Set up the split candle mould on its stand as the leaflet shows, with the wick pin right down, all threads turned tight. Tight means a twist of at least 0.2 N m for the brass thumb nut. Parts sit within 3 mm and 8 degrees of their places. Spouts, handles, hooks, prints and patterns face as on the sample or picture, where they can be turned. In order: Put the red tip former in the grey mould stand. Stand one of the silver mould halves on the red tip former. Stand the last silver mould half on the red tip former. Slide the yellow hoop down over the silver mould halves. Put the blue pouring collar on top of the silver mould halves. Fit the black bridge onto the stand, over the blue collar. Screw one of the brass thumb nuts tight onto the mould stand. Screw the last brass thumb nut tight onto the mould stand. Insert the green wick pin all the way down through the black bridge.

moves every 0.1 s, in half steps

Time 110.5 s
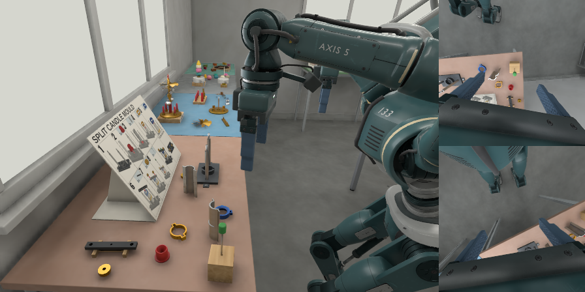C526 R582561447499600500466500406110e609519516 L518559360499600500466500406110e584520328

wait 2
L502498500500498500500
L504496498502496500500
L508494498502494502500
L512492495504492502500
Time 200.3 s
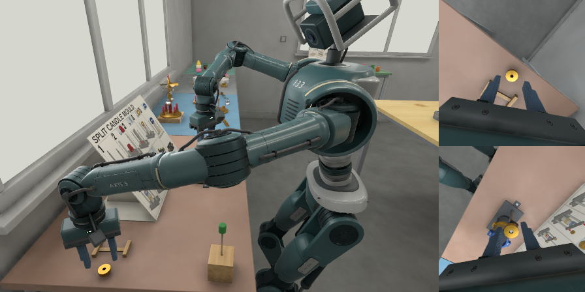C526 R489603456501600501441501419038e516531523 L431631356501600500408501462048e502555347

R500500500500384500500e496516502
R500500500500384500500
R500500500500386500500
R500500500500404500500
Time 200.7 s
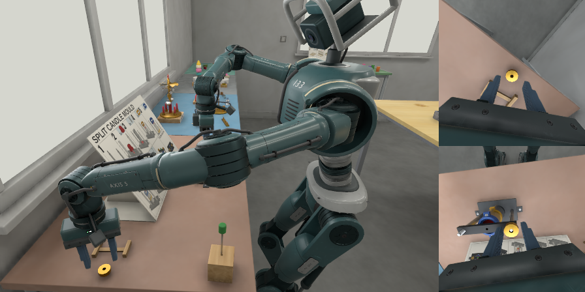C526 R489602456500600501518501402038e515535524 L431631356501600500408501462048e502555347

R500500500500428500500e500502502
R500500498500460500500
hold
hold
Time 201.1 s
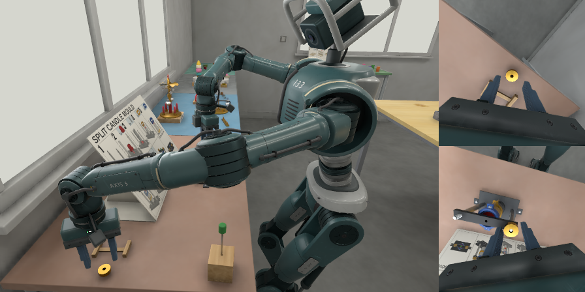C526 R489603456499600501542502409038e515535524 L431631356501600500408501462048e502555347

R500500500500500500481
hold
hold
hold
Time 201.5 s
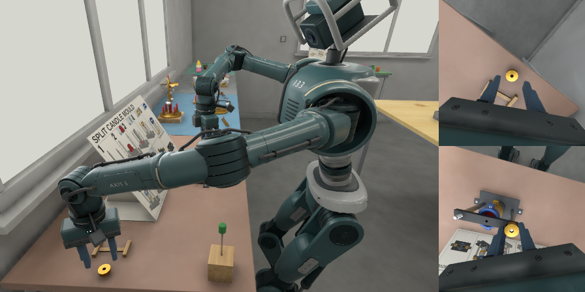C526 R489603456499600502542502409028e515535524 L431631356501600500408501462048e502555347

R500500500500508498500
R500500500500546498500
R500500498500586500500
R500500498500606500500
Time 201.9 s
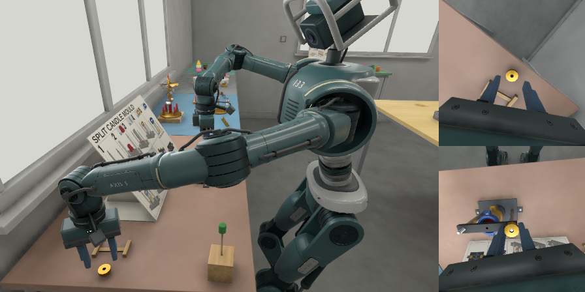C526 R489603456500600502503502400028e515534524 L431631356501600500408501462048e502555347

R500500498500612500500
R500500498500612500500e504482496
R500500496500612500500
R500500496500612500500
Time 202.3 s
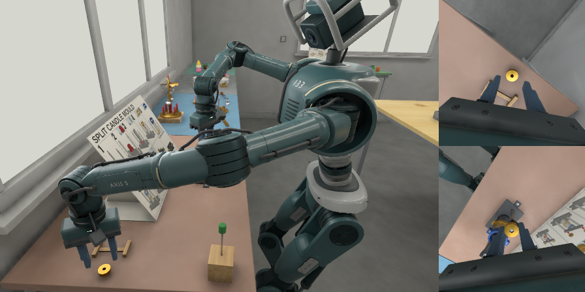C526 R489603457501600501430501428028e516531523 L432631356501600500408501462048e502555347

R500500496500612500500e506478492
R500500496500612500500
R500500494500614500500
R500500494502614500500
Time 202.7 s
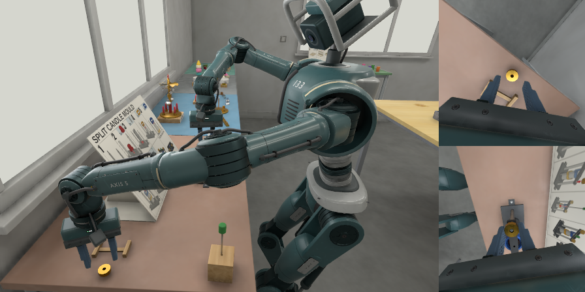C526 R489603457501600499400501501028e517527523 L432631356501600500408501462048e502555347

R500500494502612500500e505474484
R498500494500612500500
R498500494500612500500
R498500494500612500500e509470481
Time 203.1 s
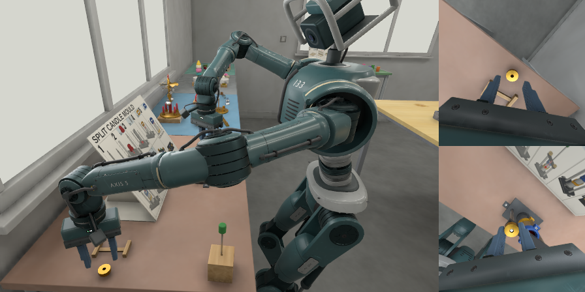C526 R489603456500600499431501572028e519522520 L432631356501600500408501462048e502555347

R496502494500612500500
R496502494502612500500
R496502496502612502500
R496502496502614502500
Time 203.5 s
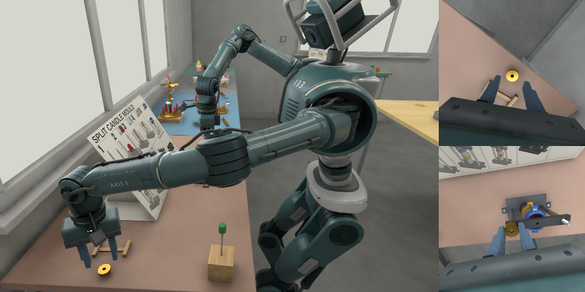C526 R489603456500600499504501600028e521516516 L432631356501600500408501462048e502555347

R496502496502614502500
R496502498502612500500e516466463
R496502498502612500500
R496502498504612500500
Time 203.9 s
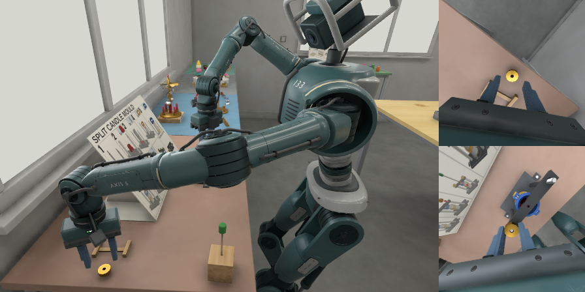C526 R489603456499600499574502567028e524509510 L432631356501600500408501462048e502555347

R496502498504612500500
R496502500504612500500
R498502500502612500500
R498502500502612500500
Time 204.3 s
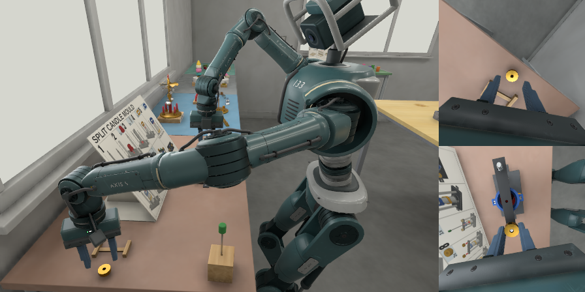C526 R489603456498600500600502493028e528503502 L432631356501600500408501462048e502555347

R498502500502606498500
R498502500502568498500
R498502500502528498500
hold
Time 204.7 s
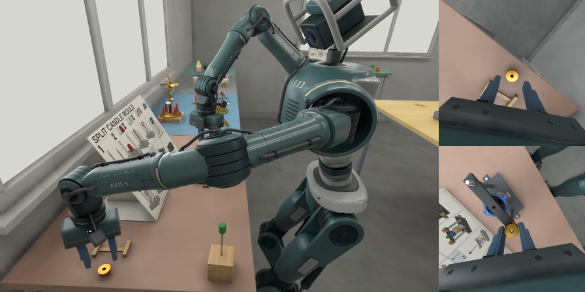C526 R489603456499600501589501454028e530501496 L432631356501600500408501462048e502555347

R500502500
R500502500502498500510
hold
hold
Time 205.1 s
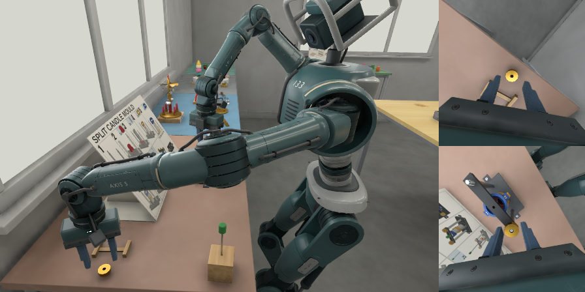C526 R489603455499600501589502454038e530501496 L431631356501600500408501462048e502555347

hold
R500500500500492498500
R500500500498454498500
R500500500498410500500
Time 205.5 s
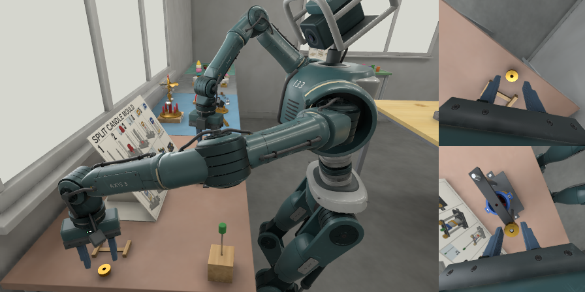C526 R489603455499600501597501474038e529501497 L431631356501600500408501462048e502555347

R500500500500388500500
R500500500500384500500
R500500500500384500500
R500500500500382500500
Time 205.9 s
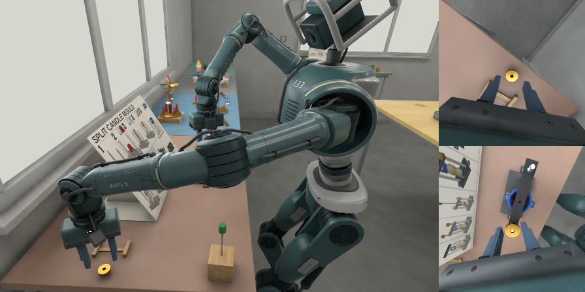C526 R489603456498600500584501554038e525507506 L431631356501600500408501462048e502555347

R500500500500382500500
R500500500498384498500
R500500500498384498500
R500500500500384500500
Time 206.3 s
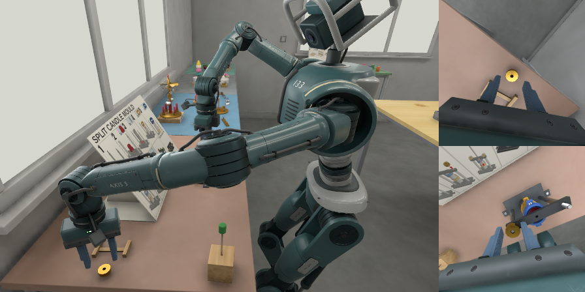C526 R489603456500600499516501599038e521514514 L431631356501600500408501462048e502555347

R500500498500382500500
R500500498500382500500
R500500500498384500500e491526517
R500500500498384500500
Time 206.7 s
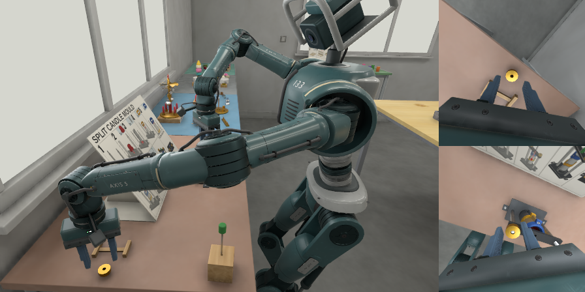C526 R489603456500600499438501578038e519520519 L431631356501600500408501462048e502555347

R500500500500384500500
R500500500500382500500
R500500500500382500500
R500500500498382500500e494520508
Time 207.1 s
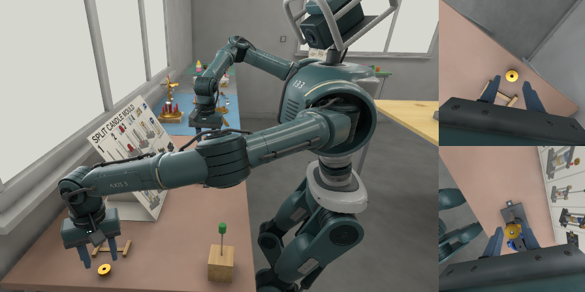C526 R489603456501600500400501506038e517526521 L431631356501600500408501462048e502555347

R500500500498384500500
R500500502500384500500
R500502500500384500500
R498500500500382500500
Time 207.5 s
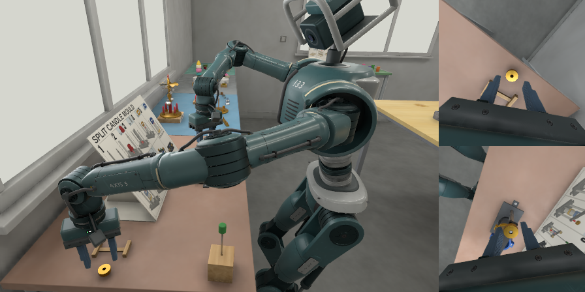C526 R489603456501600500428501430038e516530523 L431631356501600500408501462048e502555347

R500500500500382500500e496516502
R500500500500384500500
R500500500500384500500
R500500502500384500500
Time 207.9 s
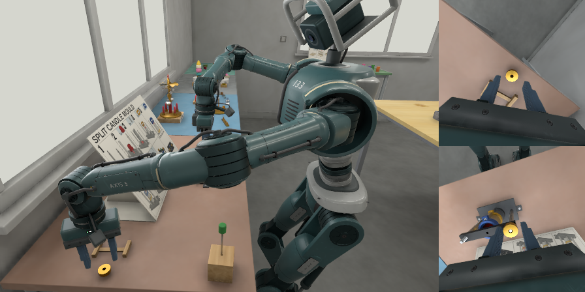C526 R488603456500600501503501400038e515534524 L431631356501600500408501462048e502555347

R500500502500392500500
R500500500500408500500e498506500
R500500498500444500500
R500500500500478500500
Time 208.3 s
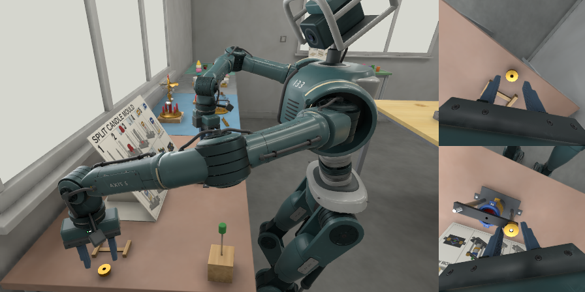C526 R489603456499600501554501416038e515536525 L431631356501600500408501462048e502555347

hold
R500500500500500500482
hold
hold
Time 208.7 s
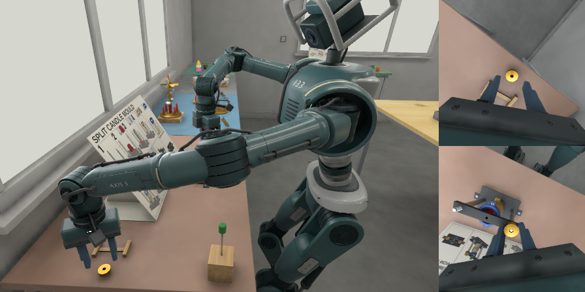C526 R489603456499600501555501416028e515536525 L431631356501600500408501462048e502555347

hold
hold
hold
R500500500500508500500
R500500500500546500504
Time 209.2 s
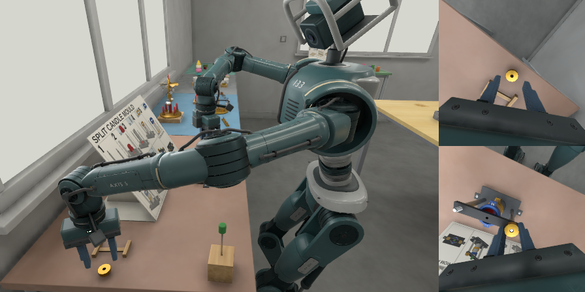C526 R489603456499600501553501415027e515536525 L431631356501600500408501462048e502555347

R500500500500588500500
R500500498500612500500
R500500498500616500500e504480494
R500500498500616500500
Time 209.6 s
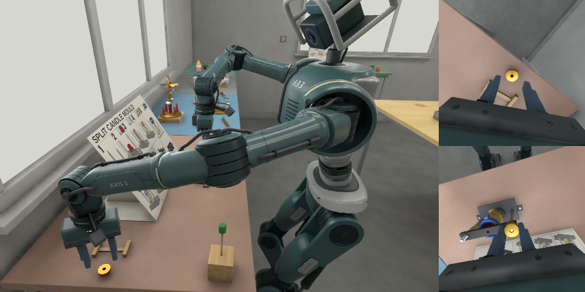C526 R488603456500600501485501401027e515534524 L431631356501600500408501462048e502555347

R500500496500618500500
R500500496500618500500
R500500496500616500500e504480492
R500500494500616500500
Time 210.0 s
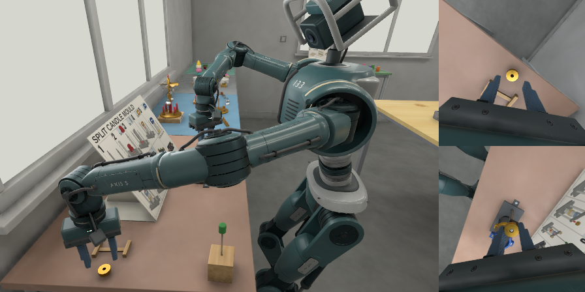C526 R489603457501600500417501444027e516530523 L432631356501600500408501462048e502555347

R500502494500616500500
R500502494500616500500e505476488
R498502494500616500500
R498502492500616500500
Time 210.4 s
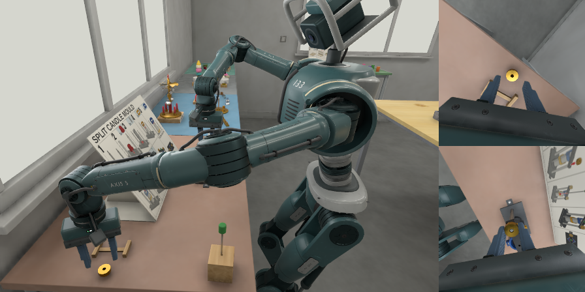C526 R489603457501600500403501524027e517525522 L432631356501600500408501462048e502555347

R498502492500618500500
R496502492500616502500e509470483
R496502494500616502500e511468481
R496502494500616502500
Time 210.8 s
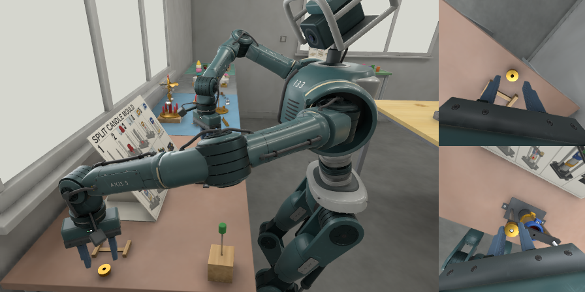C526 R489603456501600499452501588027e519520519 L432631356501600500408500462048e502555347

R494502494500618502500
R494502494502616502500
R494502496502616502500
R494502496502616502500e516462463
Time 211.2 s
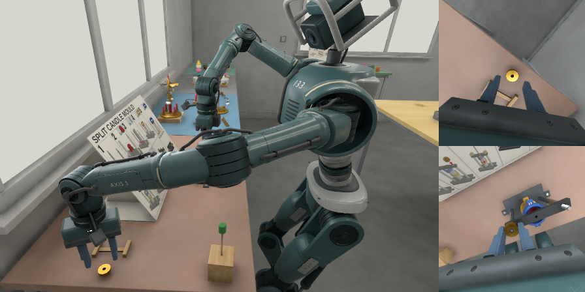C526 R489603456500600499532501595027e521514515 L432631356501600500408500462048e502555347

R494502496502618502500
R494502498502618502500
R494502498502616500500
R496502498502616500500
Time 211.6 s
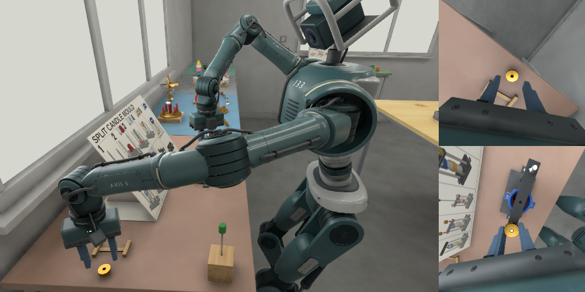C526 R489603456499600500592501540027e525507507 L432631356501600500408501462048e502555347

R496502500502616502500
R496502500502618502500
R496502500502610502500
R498502500502570502500
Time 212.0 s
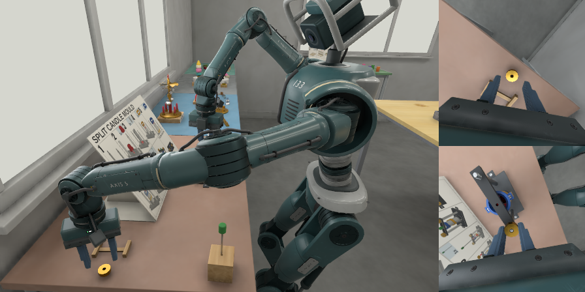C526 R489603455500600501592501460027e529502499 L432631356501600500408501462048e502555347

R498502500502528502500
hold
hold
R498502500500498502511
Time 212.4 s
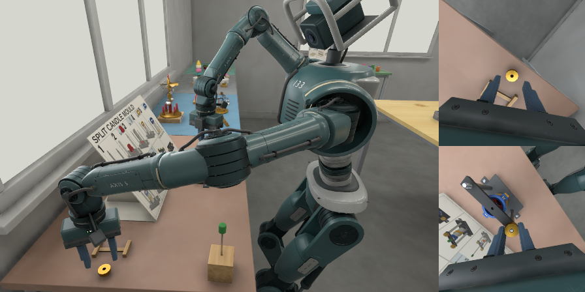C526 R489603456500600501586501449027e529501497 L432631356501600500408501462048e502555347

hold
hold
R500500500502500500500
R500500500502492500500
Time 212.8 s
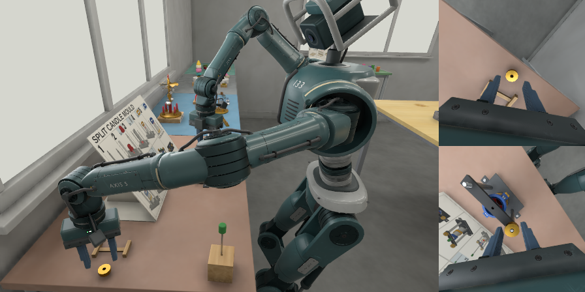C526 R488603455499600501586501449038e529501497 L431631356501600500408501462048e502555347

R500500500500454500500
R500500500500410500500
R500500500500388500500
R500500500498384500500
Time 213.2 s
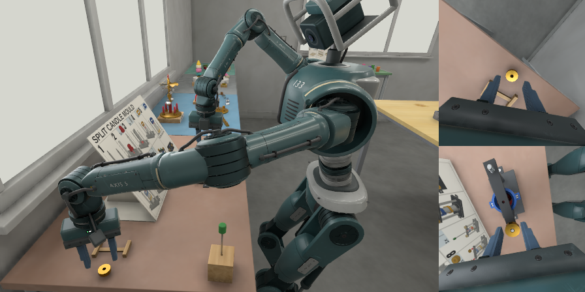C526 R488603456499600501600501499038e527504502 L431631356501600500408501462048e502555347

R500500500498384498500
R500500500500384500500
R500500498500382500500
R500500498500382500500
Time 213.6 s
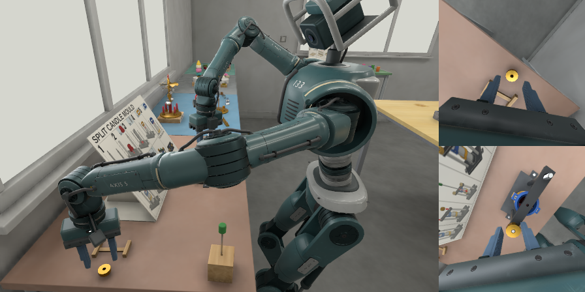C526 R488603456499600500568501574038e523511511 L431631356501600500408501462048e502555347

R500500500498384500500
R500500500498384500500
R500500500500382500500
R500500498500384500500
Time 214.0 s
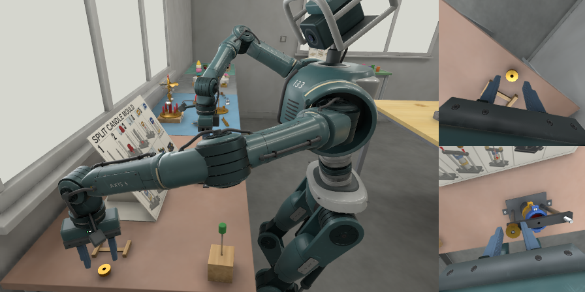C526 R488603456499600499491501600038e520518517 L431631356501600500408501462048e502555347

R500500500500384500500e491526515
R500500500500384500500
R500500500500382500500
R500500500500382498500
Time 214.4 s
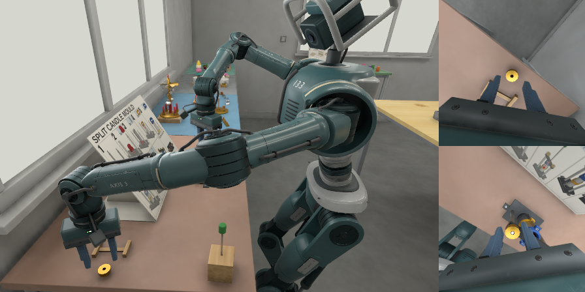C526 R488603456500600500420500560038e518524520 L431631356501600500408501462048e502555347

R500500500498384498500e493524510
R500500500498384500500
R502500500500384500500
R500500500500382500500
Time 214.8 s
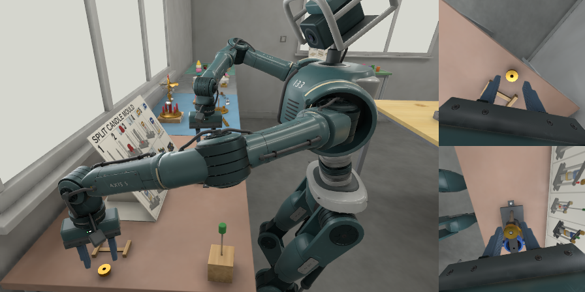C526 R489603456501600500402501481038e516529522 L431631356501600500408501462048e502555347

R500500500500382500500
R500502502500382500500e496516504
R500500502500382500500
R500500500498384500500
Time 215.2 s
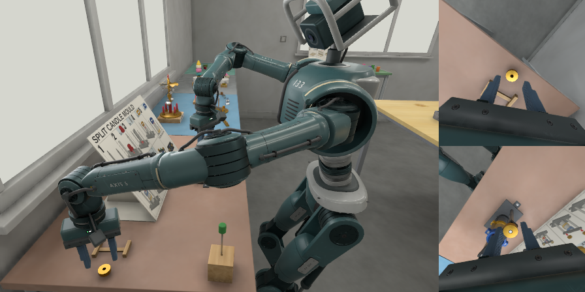C526 R488603456501600501449501414038e515533523 L431631356501600500408501462048e502555347

R500500500500384500500
R500500500500386500500e498512502
R500500500500392500500
R498500500500408500500
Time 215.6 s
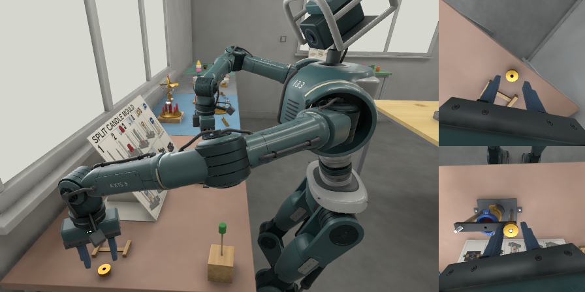C526 R488603456500600501526501404038e515536524 L431632356501600500408501462048e502555347

R498500500500444500500
R500500500500478500500
hold
R500500500500500500482
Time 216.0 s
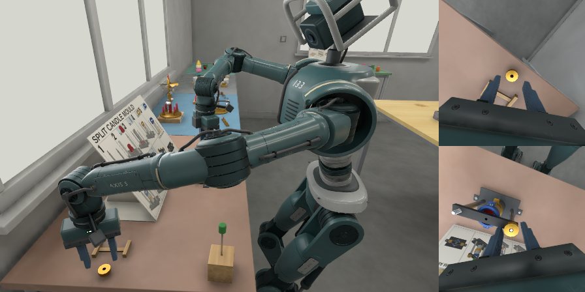C526 R488603456499600501550501413038e515537525 L431631356501600500408501462048e502555347

hold
hold
hold
R500500500500508500500
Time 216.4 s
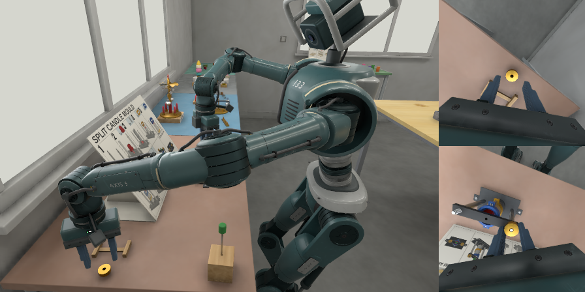C526 R488603456499600501550501413027e515537525 L431631356501600500408501462048e502555347

R500500500500546500500
R500500500500588500500e502486496
R502500498500610500500
R502500498500614498500
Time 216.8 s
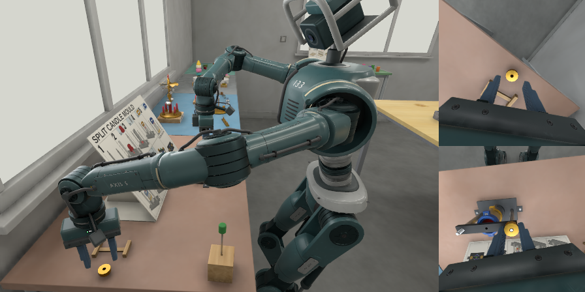C526 R488603456500600501500501400027e515535524 L431631356501600500408501462048e502555347

R502500496500614498500e502484492
R502500496500616500500
R502500494500616500500
R502500494500614500500
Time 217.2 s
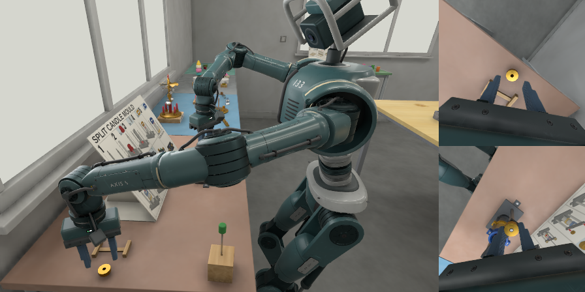C526 R488603457501600500427501432027e516532524 L431631356501600500408501462048e502555347

R500500492500614500500e503478488
R500500492500616500500e505474486
R499500490500616500500e505474484
R497500490500614500500e503480484
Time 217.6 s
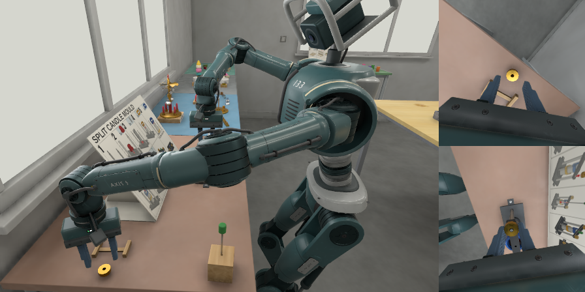C526 R489603457500600500400500507027e517527523 L432631356501600500408501462048e502555347

R495500490500614500500e505476486
R495500490500616500500e505476484
R493500490498616500500e507474482
R493500490498614502500
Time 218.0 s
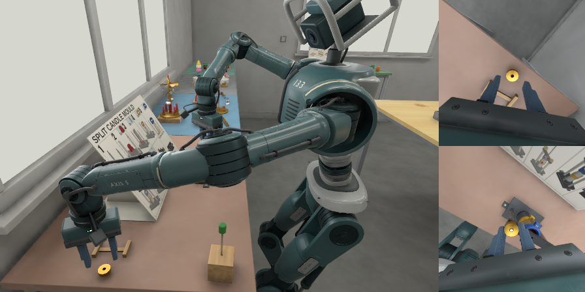C526 R489603457501600500437500578027e519522520 L432631356501600500408500462048e502555347

R491500490498614502500
R492500492500616502500
R490500493500616502500
R490500495500616502500
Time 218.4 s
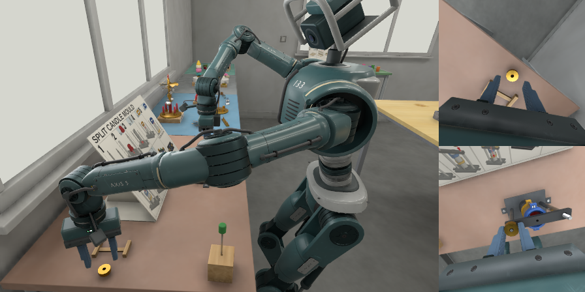C526 R490603456500600499514501599027e520516516 L432631356501600500408500462048e502555347

R490500497502614502500e514464467
R490500497502614502500
R490500499502616502500
R492500498504616502500
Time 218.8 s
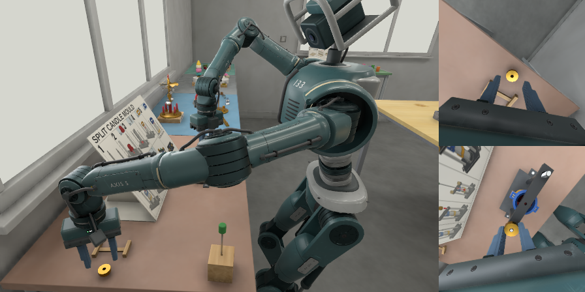C526 R489603455499600499582501557027e523510510 L432631356501600500408500462048e502555347

R492500500504616502500
R494500500504616502500
R494500502504616500500
R496500502502606500500
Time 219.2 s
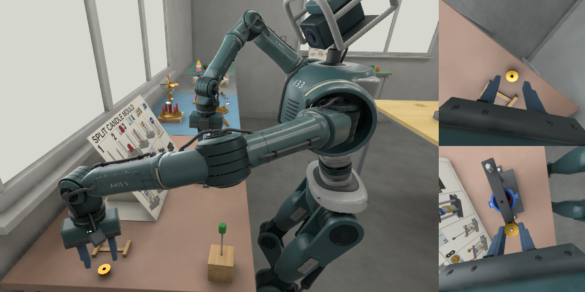C526 R489603455499600500598501479027e527504502 L432631356501600500408501462048e502555347

R496500502502570500500
hold
hold
hold
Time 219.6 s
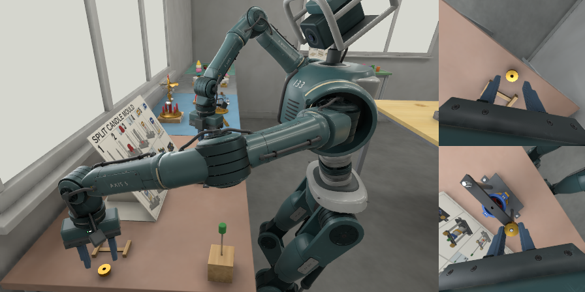C526 R489603455499600501586501450027e529502498 L432631356501600500408501462048e502555347

R498500500502500500511
hold
hold
R500500500500498500500
